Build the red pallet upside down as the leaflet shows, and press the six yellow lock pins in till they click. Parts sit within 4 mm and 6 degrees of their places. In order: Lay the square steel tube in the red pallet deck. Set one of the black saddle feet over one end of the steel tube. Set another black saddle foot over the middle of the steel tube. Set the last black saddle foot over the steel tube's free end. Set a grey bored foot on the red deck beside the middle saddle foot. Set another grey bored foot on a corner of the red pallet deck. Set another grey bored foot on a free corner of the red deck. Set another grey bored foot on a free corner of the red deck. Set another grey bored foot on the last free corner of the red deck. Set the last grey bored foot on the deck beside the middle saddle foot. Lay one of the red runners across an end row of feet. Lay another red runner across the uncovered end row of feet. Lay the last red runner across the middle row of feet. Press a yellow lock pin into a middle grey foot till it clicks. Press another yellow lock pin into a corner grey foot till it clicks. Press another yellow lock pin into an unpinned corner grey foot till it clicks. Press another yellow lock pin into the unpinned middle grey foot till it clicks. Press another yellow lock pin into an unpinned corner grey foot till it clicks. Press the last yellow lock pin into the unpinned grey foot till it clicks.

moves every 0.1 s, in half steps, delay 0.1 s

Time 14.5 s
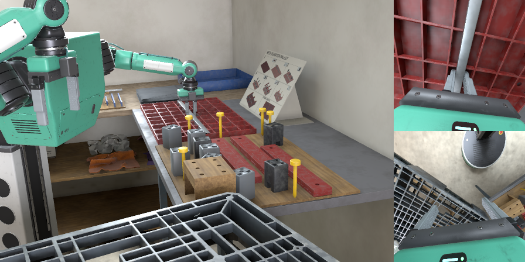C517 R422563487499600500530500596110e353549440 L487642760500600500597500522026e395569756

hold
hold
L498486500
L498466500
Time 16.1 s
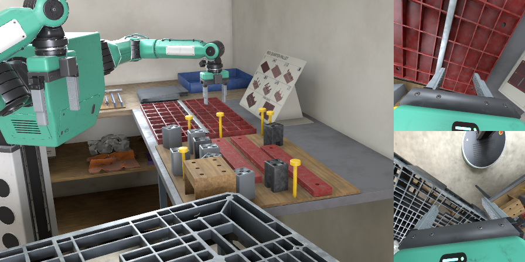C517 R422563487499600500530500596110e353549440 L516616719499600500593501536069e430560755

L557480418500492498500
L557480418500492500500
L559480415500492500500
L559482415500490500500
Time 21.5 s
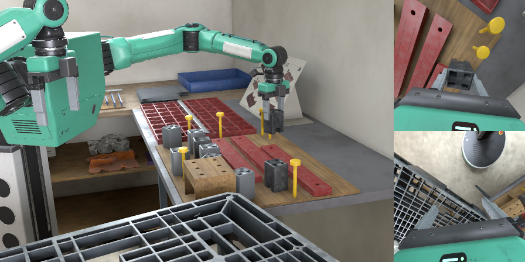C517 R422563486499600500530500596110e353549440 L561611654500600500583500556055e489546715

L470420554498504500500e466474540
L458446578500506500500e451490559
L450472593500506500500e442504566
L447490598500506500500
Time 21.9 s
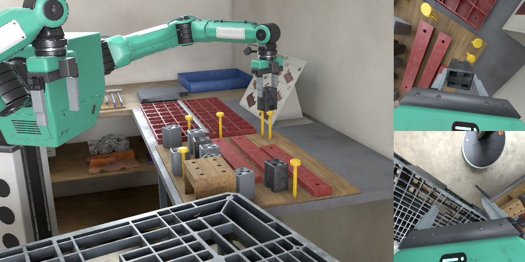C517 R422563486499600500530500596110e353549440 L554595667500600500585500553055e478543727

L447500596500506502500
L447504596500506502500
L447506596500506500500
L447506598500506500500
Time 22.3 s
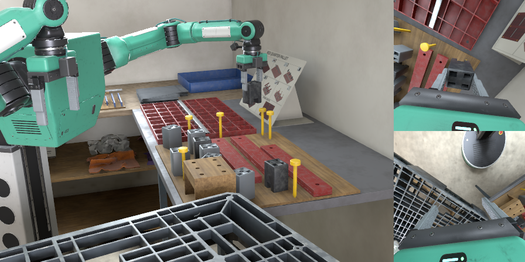C517 R422563487499600500530500596110e353549440 L543596689500600500587500549055e462548741

L447504598500506500500
L447504596500506500500
L448506594500506500500
L447506596502506500500
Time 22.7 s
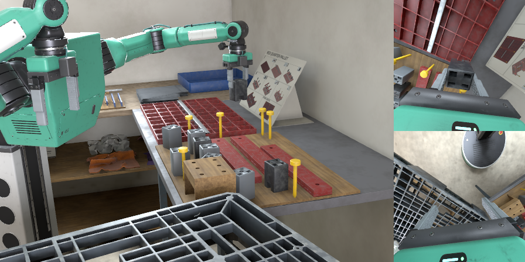C517 R422563487499600500530500596110e353549440 L532598710500600499589500545055e445555750

L447506598502506500500
L447506598500506502500
L447506596500506502500
L447506594500506500500e437530512
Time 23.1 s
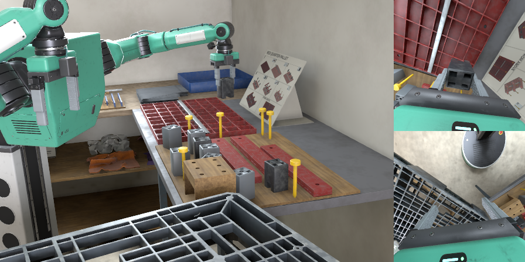C517 R422563487499600500530500596110e353549440 L521600732500600500591501541055e430561755

L447504596500506500500e443532509
L449504596500506500500e448526506
L447506596502506500500e448522504
L447506596502506500500e450522502
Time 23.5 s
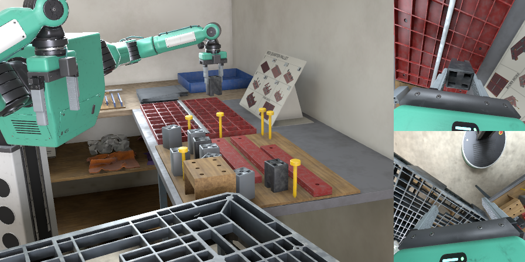C517 R422563487499600500530500596110e353549440 L510601753500600499593501537055e417567757

L447504596502506500500
L447504596500506500500
L447504596500506500500
L447506596502506500500e468490501
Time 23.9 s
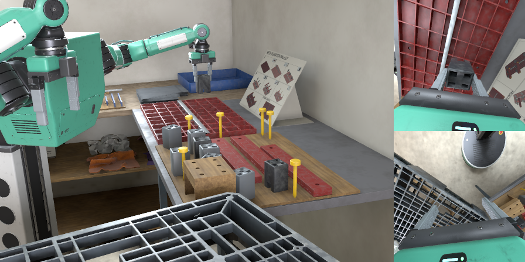C517 R422563487499600500530500596110e353549440 L498603775500600499595501532055e408570757

L448506594502506500500
L447506596502506500500
L449510596502506498500
L447514596502506500500
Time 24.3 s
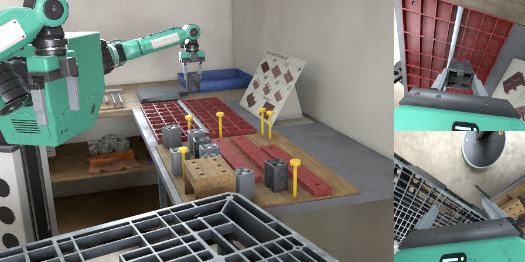C517 R422563487499600500530500596110e353549440 L487605796500600500596500527055e404568757

L448516594502506500500
L450522591502506500500e510500500
L453532585500504500500
L459542574500502500500
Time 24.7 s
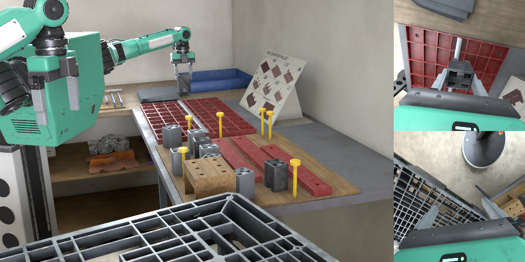C517 R422563487499600500530500596110e354549440 L476611817500600500597500523055e406567757

L475542547502502500500
L489540520
L496526503
L498512498
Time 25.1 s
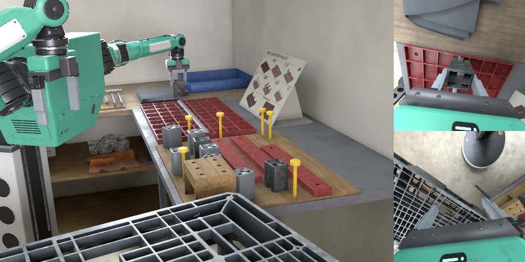C517 R422563487499600500530500596110e353549440 L472620826500600500598500522055e408567757

L498506498
L500504498
hold
hold
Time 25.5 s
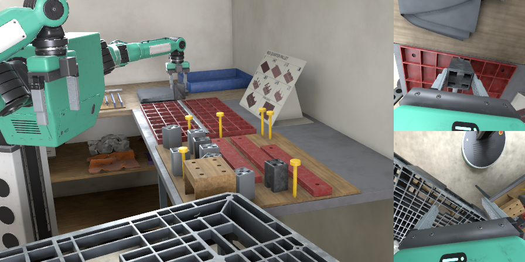C517 R422563487499600500530500596110e354549440 L472622826500600500598500522055e408568757

hold
hold
hold
L497496496
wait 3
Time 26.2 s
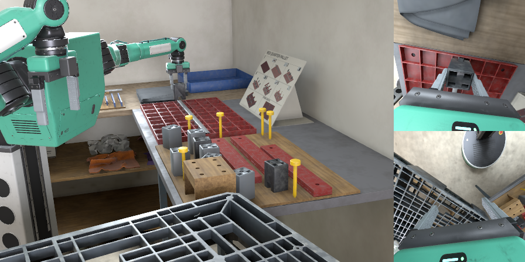C517 R422563487499600500530500596110e354549440 L472622825500600500598500522055e408568757

L491500497505500495500
L489502496509500490500
L487504496510498488500
L493504497510500488500
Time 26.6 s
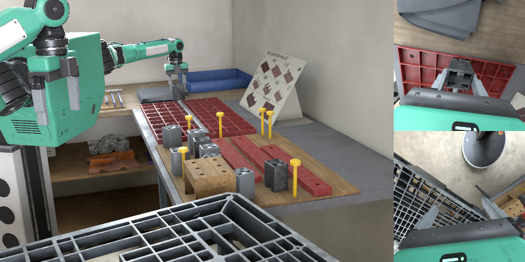C517 R422563487499600500530500596110e353549440 L470623825505600505597494522055e400570757

L498506498507500491500
L500508498
L502506500
L504502501
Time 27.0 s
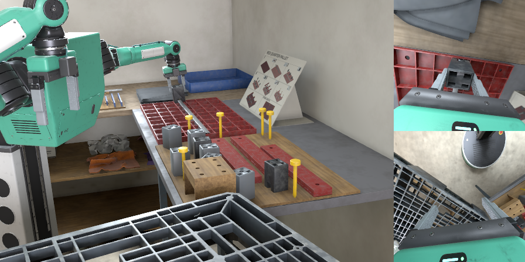C517 R422563487499600500530500596110e354549440 L470625825509599508597489522055e397572756

L504502497500500502500
L499504492498500502500
L497506494495500507500
L500506500489500510500
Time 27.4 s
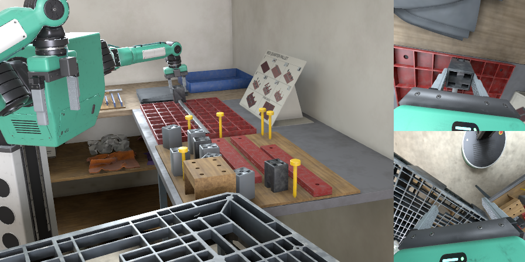C517 R422563487499600500530500596110e354549440 L471626824507600507597492522055e399571757

L503510504488500512500
L503510504489500510500
L500508502
L498506500
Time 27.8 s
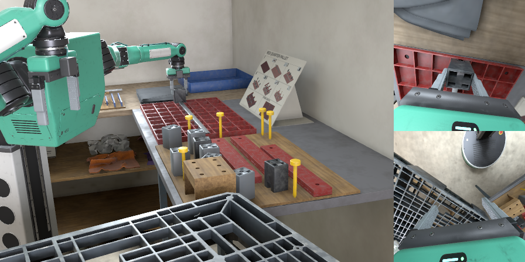C517 R422563487499600500530500596110e354549440 L472629825500600500597500522055e408570757

L496504499
L498500498500500500500
hold
L498500500
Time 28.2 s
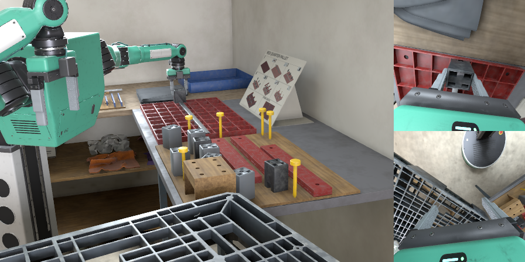C517 R422563487499600500530500596110e353549440 L472630825500600500597500522055e409569757

L498500500500500500512
hold
hold
L498498498
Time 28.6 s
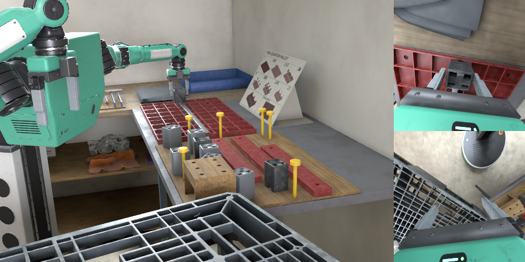C517 R422563487499600500530500596110e354549440 L472630826499600500597501522067e409569757

L498492498
L498474498
L497452496
L499438484
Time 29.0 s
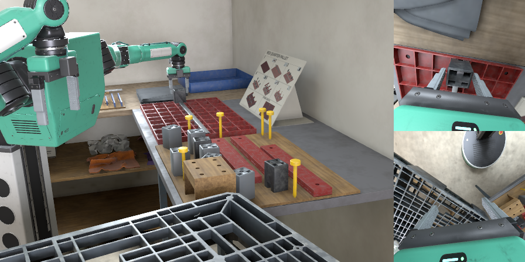C517 R422563487499600500530500596110e354549440 L472625825500600500597500522067e408568757

L500436465e471502499
L504446437
L510458411500500500503
L509468397
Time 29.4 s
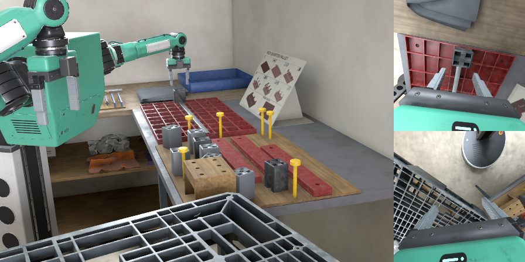C517 R422563487499600500530500596110e354549440 L474614813500600501597500522070e399569757

L511476393
L511484393
L512488391e467494495
L512490391
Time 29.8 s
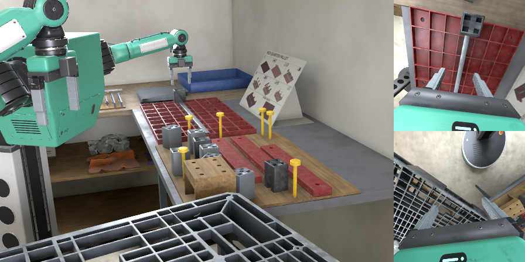C517 R422563487499600500530500596110e354549440 L477610789500600501597500522070e390570756

L510492391
L512494391e490486500
L513494393498502500500e492476501
L512494391e500484502
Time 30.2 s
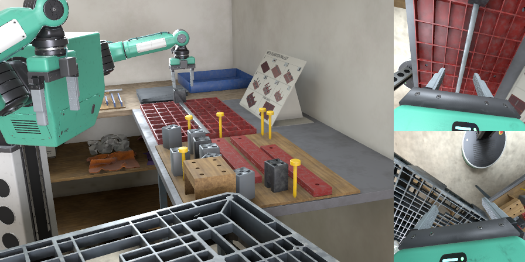C517 R422563487499600500530500596110e353549440 L480608766500600502598500522070e387566755

L512496391e509496503
L512496391e515502504
L512496391e523502504
L512496391e534494507
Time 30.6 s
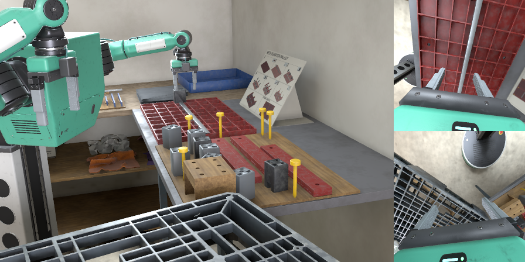C517 R422563487499600500530500596110e353549440 L482607742500600501598500521070e391566756

L513496393e538494508
L512496391e550496506
L513494393e558490505
L511496393e565488503
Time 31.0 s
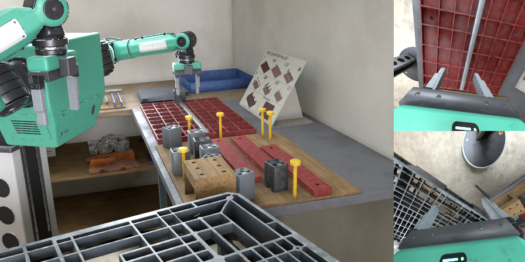C517 R422563487499600500530500596110e353549440 L485607718500600501598500521070e402564757

L511496393498502500500e571490502
L513494393e583486499
L513494394e590482493
L513494393
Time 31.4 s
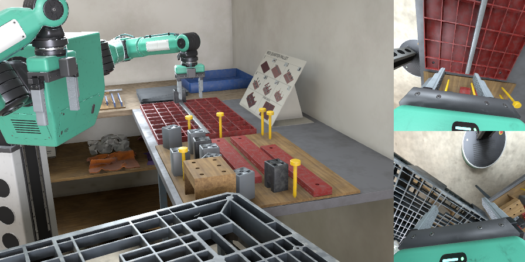C517 R422563487499600500530500596110e353549440 L488606695500600501598500521070e420561757

L511494393
L511494393
L513494394
L513496393
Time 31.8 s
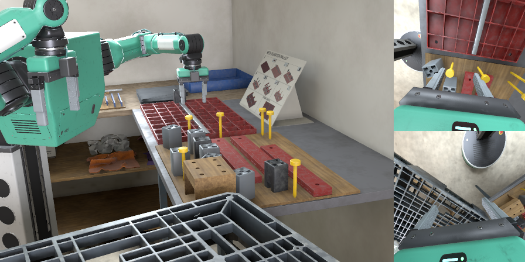C517 R422563486499600500530500596110e353549440 L491605671500600501598500521070e444556751

L511498393
L511500393e611474433
L511500395e607476424
L513504394e599482423
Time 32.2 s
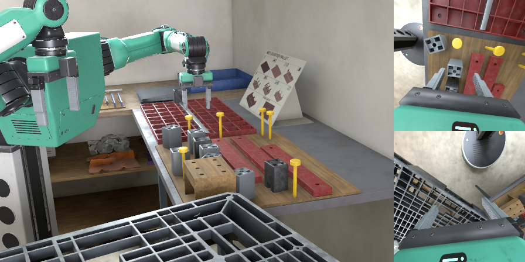C517 R422563486499600500530500596110e353549440 L494605648500600501598500521070e468551737

L511512397
L512518401500502498500
L510528411
L504534440
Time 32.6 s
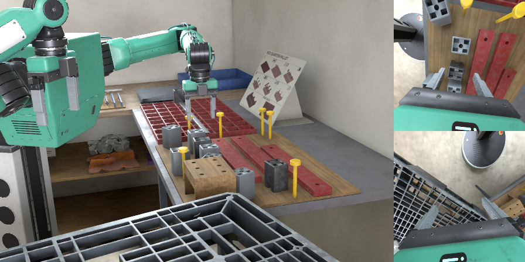C517 R422563486499600500530500596110e353549440 L497609626500600501598500520070e487550718

L501534469498500500500
L499526492
L498516502
L499508504
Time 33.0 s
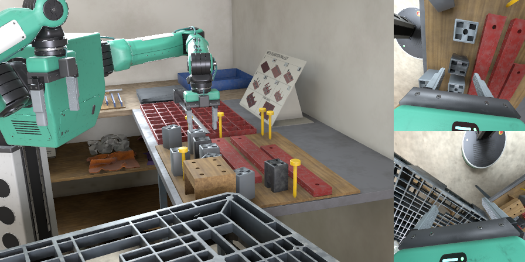C517 R422563486500600500530500596110e353549440 L497616621500600500598500520070e490552714

L498504502
hold
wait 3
L500500502
L499502504
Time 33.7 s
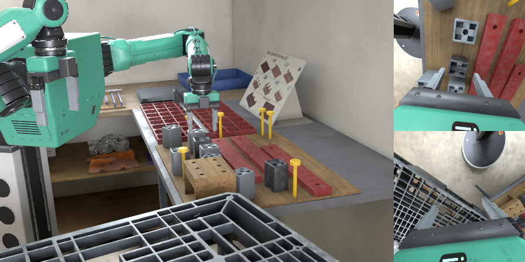C517 R422563486499600500530500596110e353549440 L497616622500600500598500520070e490553715

hold
hold
hold
L494510501500506500500
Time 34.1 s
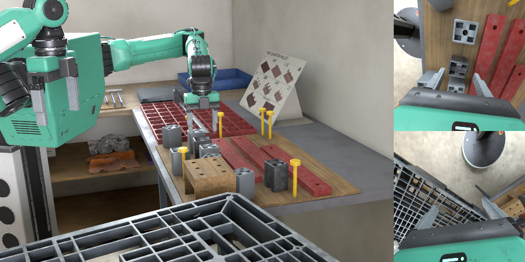C517 R422563486499600500530500596110e353549440 L497617622500600500598500520070e489553715

L490522500500510500500
L492540499500508500500
L496552501e505518495
L498546502e505512495
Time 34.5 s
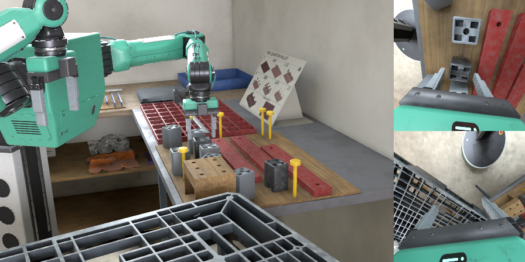C517 R422563486499600500530500596110e353549440 L496625622500600500599500515070e490556714

L498530502
L498514502
hold
hold
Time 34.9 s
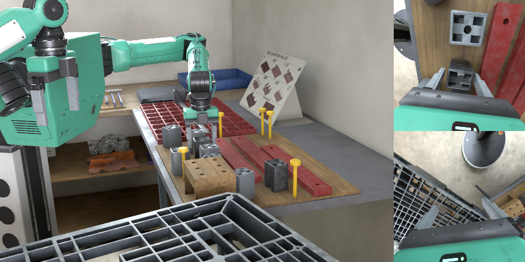C517 R422563486499600500530500596110e353549440 L496629622500600500599500515070e490558714

L498498502500500500460
L498500502500500500460
L498500500500500500460
L498500500500500500490
L498500502500500500490
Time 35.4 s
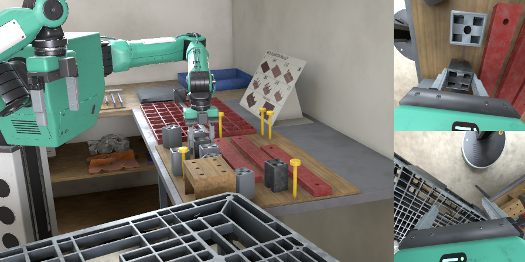C517 R422563486499600500530500596110e353549440 L496629622500600500599500514055e490558714

L498500502500500500490
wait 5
L500476502
L499448504
L498422512
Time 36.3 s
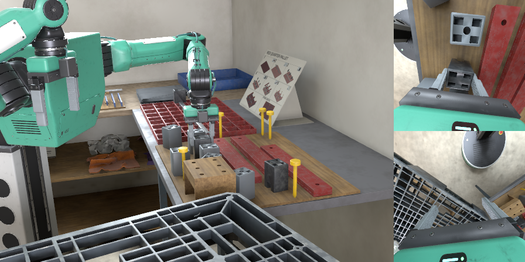C517 R422563486499600500530500596110e353549440 L496624622500600500599500515055e490556714

L496406527
L494406550
L493416570
L492436588500498500500e431486574
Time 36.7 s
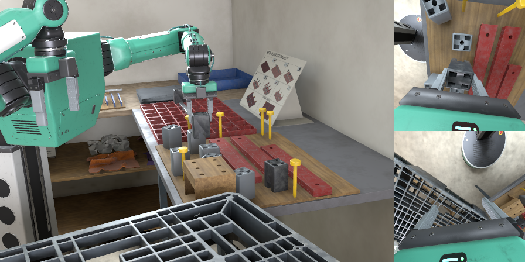C517 R422563486499600500530500596110e353549440 L495605632500600500599500515055e481549725

L492452599e420494578
L491466605500498500500e409506578
L492478609500498500500e403516573
L492488609500498500500
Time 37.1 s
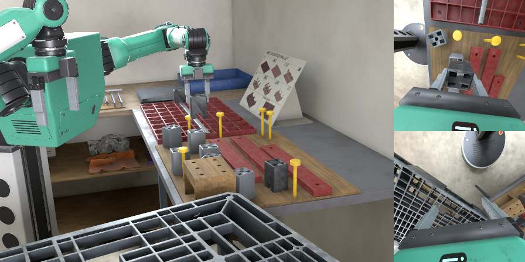C517 R422563486499600500530500596110e353549440 L494597654500600500599500516055e461550742

L492494609
L492498611502498500500
L490502611502496500500
L490504611
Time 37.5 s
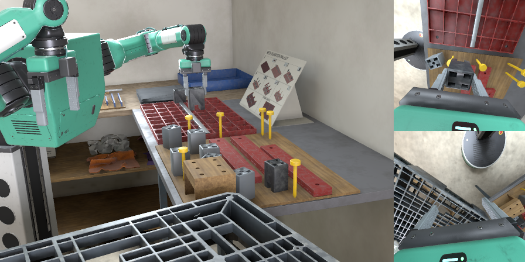C517 R422563487499600500530500596110e353549440 L492597678500600500598500518055e438557753

L492506611500498500500
L492506611
L492506609502498500500
L492506609e426522506
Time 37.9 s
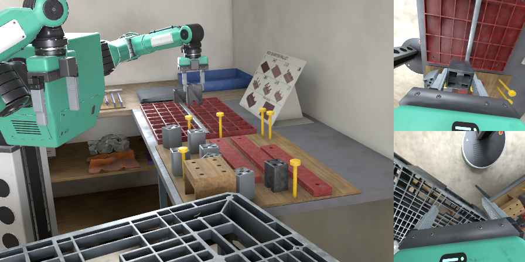C517 R422563487499600500530500596110e353549440 L491598703500600499598500519055e417562757

L491506607502498500500e436522502
L492508609500496500500e441518500
L492512609e447508499
L491514607e449486500
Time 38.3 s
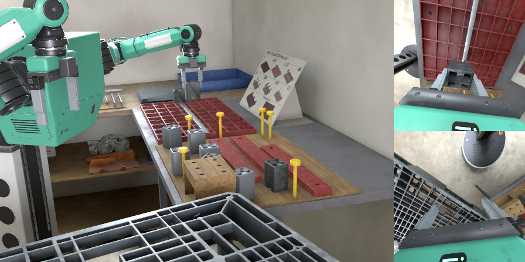C517 R422563487499600500530500596110e353549440 L489600727499600499598501521055e403566757

L491518607502498500500e459486499
L491524607
L492532601502498498500
L493550590
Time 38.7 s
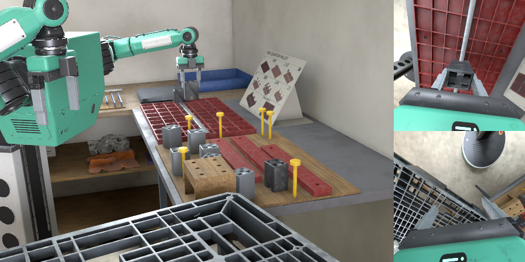C517 R422563487499600500530500596110e353549440 L487606750500600499598501522055e395564757

L495560570e488506498
L497556541
L499544516
L498528502
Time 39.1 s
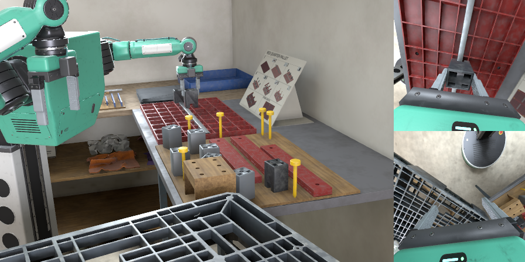C517 R422563487499600500530500596110e353548440 L487619760500600500597500522055e393564757

L498514498
L498506498
L498504498
hold
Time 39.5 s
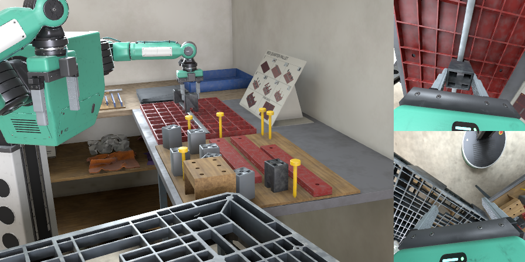C517 R422563487499600500530500596110e353549440 L487621760500600500597500522055e393564757

hold
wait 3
L500498498
hold
L498496498
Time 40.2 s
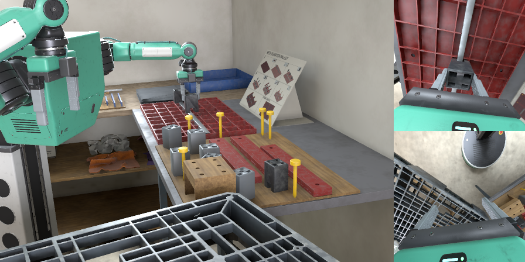C517 R422563487499600500530500596110e353549440 L487622760500600500597500522055e394564757

hold
hold
L504502499501500506500
L508506499504500513500
L508508499505500515500
